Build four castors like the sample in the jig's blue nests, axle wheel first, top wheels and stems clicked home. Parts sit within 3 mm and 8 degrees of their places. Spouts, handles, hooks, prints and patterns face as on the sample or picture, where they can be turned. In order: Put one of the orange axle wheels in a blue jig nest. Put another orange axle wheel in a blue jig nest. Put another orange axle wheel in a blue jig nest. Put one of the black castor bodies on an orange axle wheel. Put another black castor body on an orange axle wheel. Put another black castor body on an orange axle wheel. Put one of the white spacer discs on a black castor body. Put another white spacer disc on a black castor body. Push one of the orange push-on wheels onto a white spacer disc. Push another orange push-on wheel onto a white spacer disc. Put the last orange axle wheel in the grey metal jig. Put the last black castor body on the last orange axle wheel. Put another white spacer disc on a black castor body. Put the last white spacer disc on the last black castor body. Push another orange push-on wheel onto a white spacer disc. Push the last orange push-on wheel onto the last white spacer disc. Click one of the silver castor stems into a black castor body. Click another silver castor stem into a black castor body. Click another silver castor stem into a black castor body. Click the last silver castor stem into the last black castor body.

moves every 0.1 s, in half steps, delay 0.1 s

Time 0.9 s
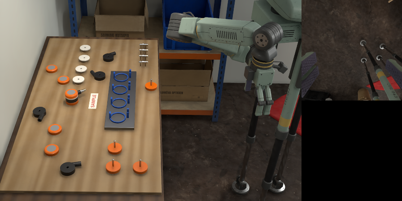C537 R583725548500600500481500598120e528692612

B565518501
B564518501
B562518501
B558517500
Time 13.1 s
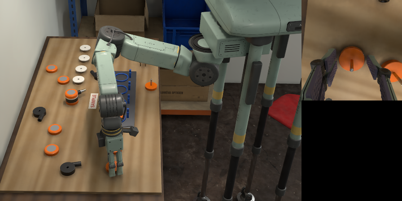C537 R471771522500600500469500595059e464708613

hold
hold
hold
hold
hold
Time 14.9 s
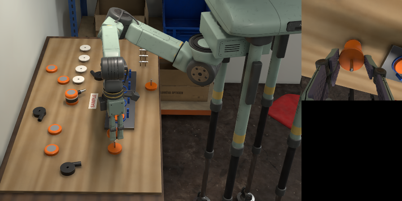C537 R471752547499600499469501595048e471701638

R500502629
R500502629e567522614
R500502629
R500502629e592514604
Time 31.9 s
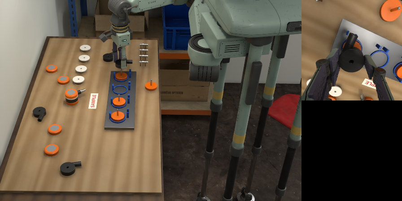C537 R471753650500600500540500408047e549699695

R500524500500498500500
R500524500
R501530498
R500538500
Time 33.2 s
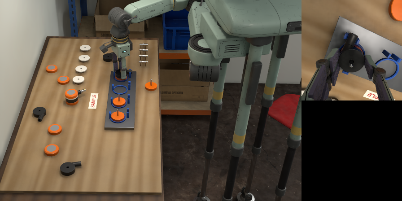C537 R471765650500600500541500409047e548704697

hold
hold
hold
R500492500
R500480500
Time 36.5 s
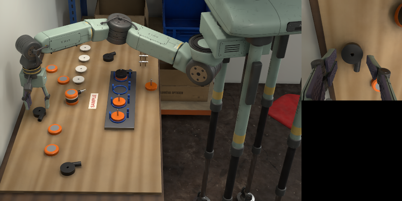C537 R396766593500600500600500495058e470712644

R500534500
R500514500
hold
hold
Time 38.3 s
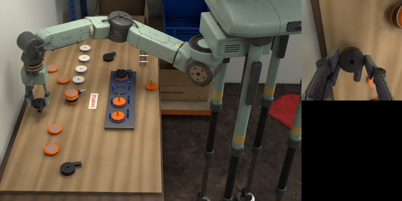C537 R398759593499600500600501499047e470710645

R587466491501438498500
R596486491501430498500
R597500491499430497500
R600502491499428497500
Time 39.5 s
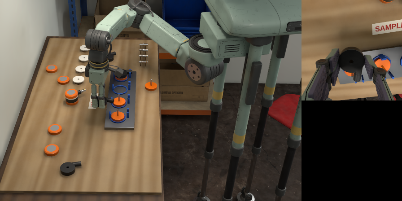C537 R459752586499600500509500600047e487708670

R566502492499472497500
R542500496501488498500
R521500497
R507500499
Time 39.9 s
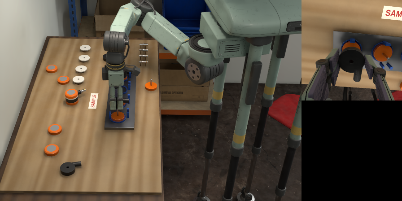C537 R471752584499600500491500600047e489707672

hold
hold
R500512500
R500524500498498499500
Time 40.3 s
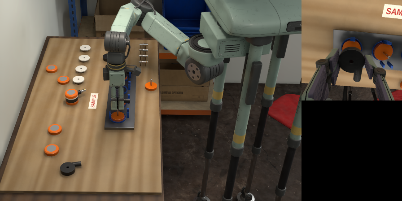C537 R471752584500600500491500600047e489706672

R500526500
R499526502
R502530501
R500538500
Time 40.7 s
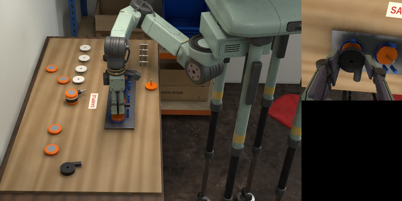C537 R471758584500600499490501600047e489710672

R500534500
R500526500
hold
R500504500
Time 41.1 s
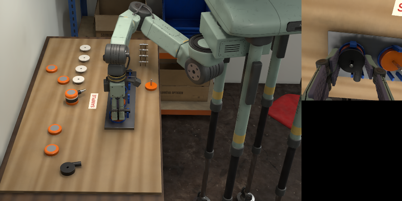C537 R472765584500600499490501600047e488713673

hold
hold
R500500500500498500511
hold
R500500500500500500500
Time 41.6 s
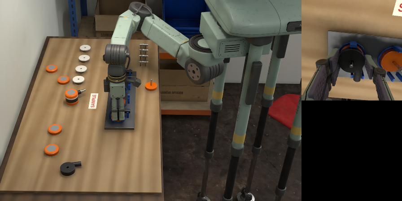C537 R472765584500600499489501599048e488713673

hold
hold
hold
R500492500
R500478500
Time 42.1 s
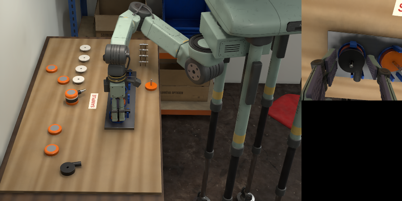C537 R472765584500600500490500599058e488713673

R495458491
R486438478
R473442456502498501500
R458468426500494500500
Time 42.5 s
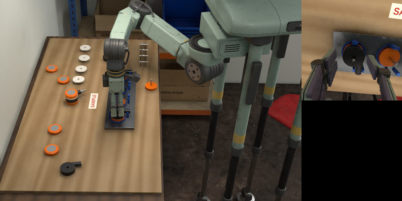C537 R470756582500600499490501599058e487709671

R447492408500492500500
R445500402500492500500
R446500405500490500500
R444502404499490502500
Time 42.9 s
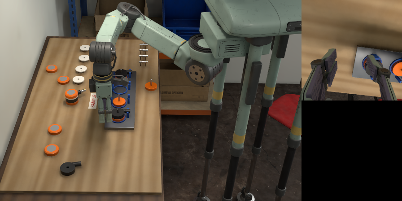C537 R460752565501600500485500599058e476705653

R442502403499490502500
R443502402499490502500
R444502404499490502500
R443502402498490504500
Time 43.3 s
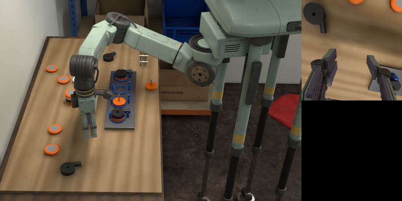C537 R448752544501600500477500597058e467705631

R445508407498492504500
R449518413499492502500
R460528432
R476532462
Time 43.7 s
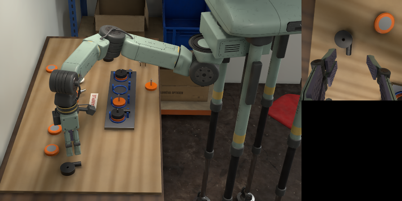C537 R437754524501600500471500596058e464707609

R489526486
hold
R500504500
hold
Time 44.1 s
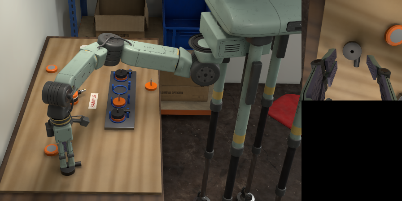C537 R433758519500600500471500596058e464710603

hold
hold
R500514500
R501528503
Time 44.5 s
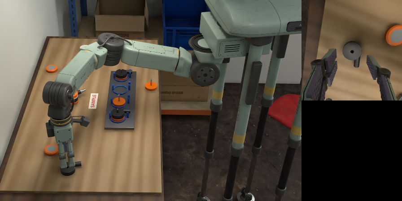C537 R433759519500600500471500596058e464710603

R501548503
R501558503
R502552501
R500532500
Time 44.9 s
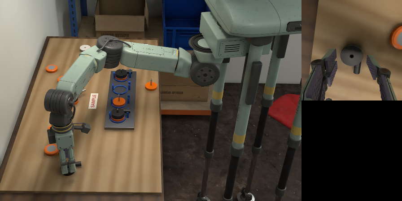C537 R434768520500600500471500596058e463714605

R500516500
hold
hold
R500498500500498500485
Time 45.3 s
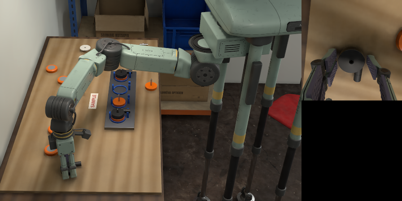C537 R434772520500600500471500596058e462717605

hold
hold
hold
hold
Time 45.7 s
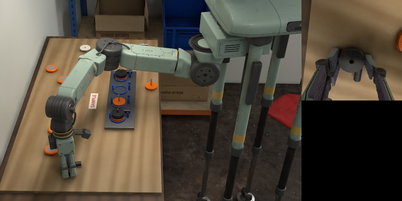C537 R434772520500600500470500595048e462716605

hold
hold
hold
R500486500
R500468500
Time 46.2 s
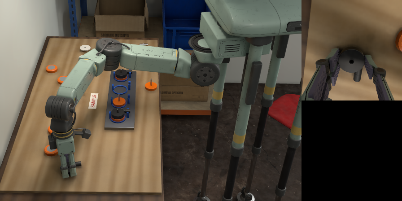C537 R434772520500600500470500595047e462716605

R502438505
R507420517500502500500
R522424546500504500500
R533442578500506500500
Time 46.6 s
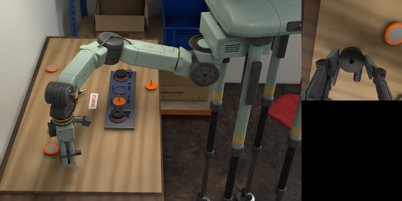C537 R435758522500600500471500596047e464711606

R542468602501508498500
R548490612501508498500
R551502616501508498500
R551502620501510498500
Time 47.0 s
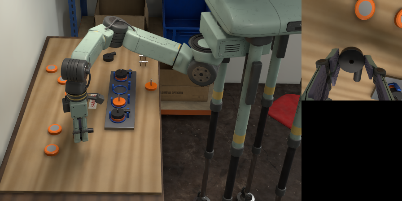C537 R444752544499600499476500597047e466706627

R550502617502510496500e543496614
R550502617502508496500
R551500616501508498500
R551502616501510498500
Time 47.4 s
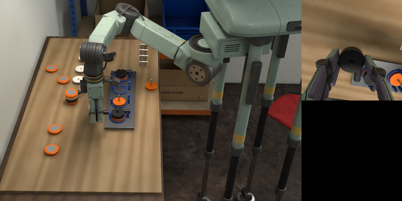C537 R455752569499600499482500598047e476705653

R550502617501510498500
R550502617502508496500
R546500607502506496500e586514584
R541500595501506498500e599488572
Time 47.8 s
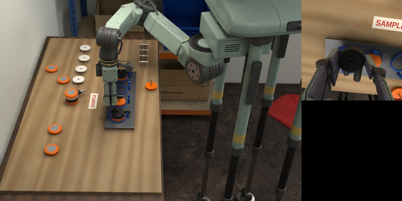C537 R466752593499600499488500599047e492709675

R530500568e579484549
R518500540e547492527
R507502519e519500511
hold
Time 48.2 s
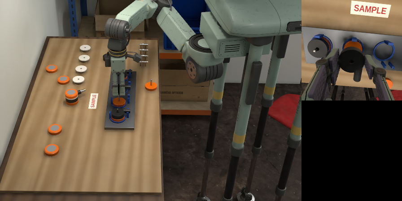C537 R471752606500600499491500600047e508707687

hold
hold
R500510500
R500522500
R500526500500498500500
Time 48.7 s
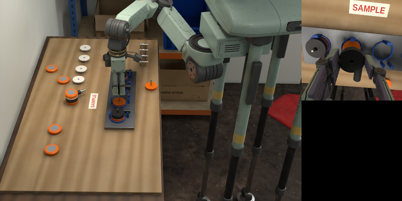C537 R471753606500600500490500600047e509708687

R502526501
R500530500
R500536500
R500534500
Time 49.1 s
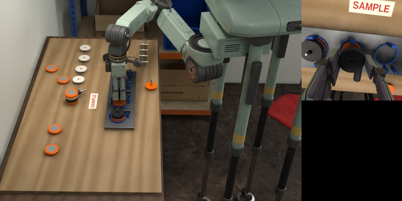C537 R471759606500600500490500599047e508711688

R500526500
R500514500
hold
hold
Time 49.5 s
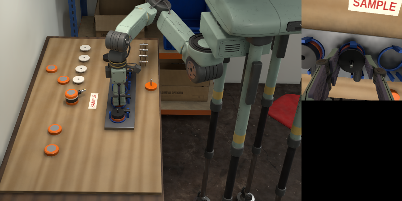C537 R471765606500600500490500599047e508714689

R500500500500500500511
hold
hold
hold
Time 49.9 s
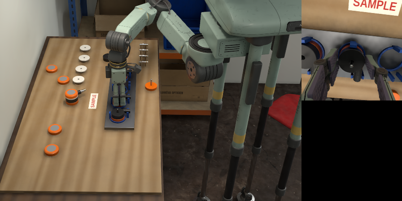C537 R471765606500600500490500599055e508714689

R500498500
R500484500
R499468502
R491448514
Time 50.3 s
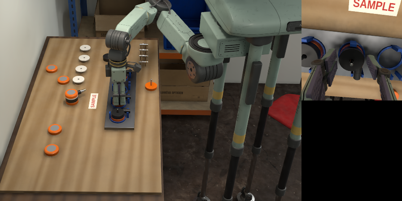C537 R471763606500600500490500599058e508713688

R477436529
R458454555e535472510
R442482579500502500500e548474516
R433496592500504500500e539494516
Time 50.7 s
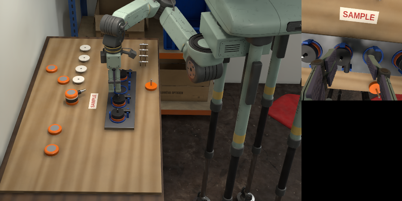C537 R465753615500600500490500599058e512708689

R432500590e521510512
R432502590502502501500
R435502589502504501500
R433500592
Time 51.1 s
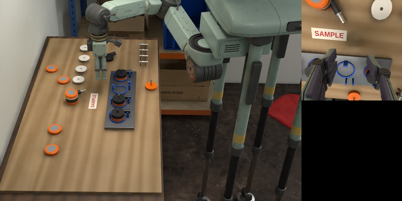C537 R451752634500600499492501600058e518709692

R434502590502504501500
R432502591
R433504588502502501500
R438512583502502501500
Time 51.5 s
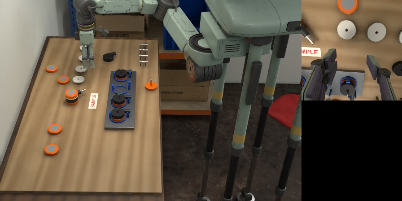C537 R437752654501600499494501600058e516712692

R442522574
R462530546501502503500
R482530523
R494520508
